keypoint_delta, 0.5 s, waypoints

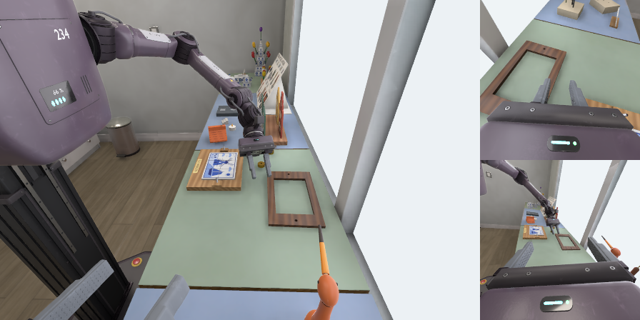R -123 233 129, 37 7 92, 90 -29 -34, 110. L 50 419 564, 13 59 -80, -99 -1 -17, 38. Base. Camera 482, -2 54 84, 100 4 0

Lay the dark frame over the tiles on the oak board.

R500500500500500499500500499 L552519469452500513454499484 B500500500
